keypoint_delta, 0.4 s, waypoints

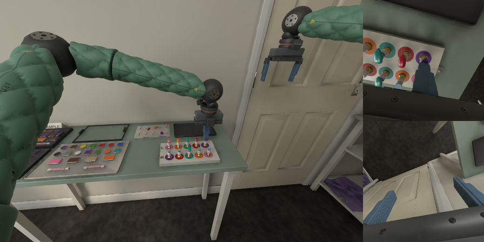R 428 136 621, 0 100 0, -100 0 7, 110. L 110 362 499, 0 100 0, 100 0 9, 0. Camera 433, 0 49 87, 100 0 0

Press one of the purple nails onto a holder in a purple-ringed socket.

R500500500 L498501501505500500496500499
